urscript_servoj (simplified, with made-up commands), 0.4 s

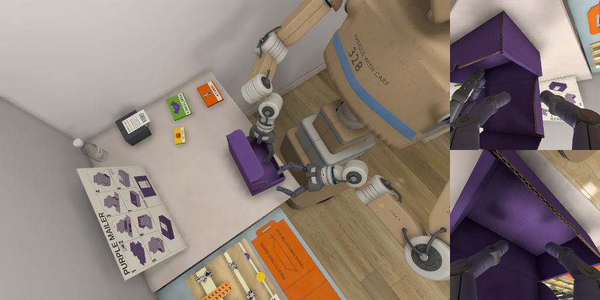R joints 51 3 -52 80 -78 -53 1, 439 3 71, 32 31 -90, -69 72 0, 50, tips 0 -31 146, 0 36 148. L joints 64 44 -121 129 41 -58 -36, 409 135 123, 76 -37 -54, 44 90 1, 40, tips 0 29 146, 0 -28 147. Torso joints 504. Base. Camera 603 254 971, -7 -34 -94, -92 39 -7
right: servoj([0.8898, 0.0452, -0.9153, 1.3966, -1.3623, -0.9275, 0.0142])
right: rq_move(154)
right: set_thumb([0.000, -0.031, 0.146])
right: set_index([0.000, 0.036, 0.148])
left: servoj([1.1160, 0.7594, -2.1152, 2.2433, 0.7215, -1.0126, -0.6280])
left: rq_move(175)
left: set_thumb([0.000, 0.029, 0.146])
left: set_index([0.000, -0.028, 0.147])
set_torso([0.504])
set_base([0.000, 0.000, 0.0000])

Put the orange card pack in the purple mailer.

right: servoj([1.0300, 0.0688, -1.0356, 1.4687, -1.4577, -0.8058, 0.2564])
right: rq_move(163)
right: set_thumb([0.000, -0.030, 0.146])
right: set_index([0.000, 0.031, 0.147])
left: servoj([1.1142, 0.7576, -2.1151, 2.2414, 0.7256, -1.0119, -0.6308])
left: set_index([0.000, -0.027, 0.147])
set_base([0.000, 0.000, -0.0002])
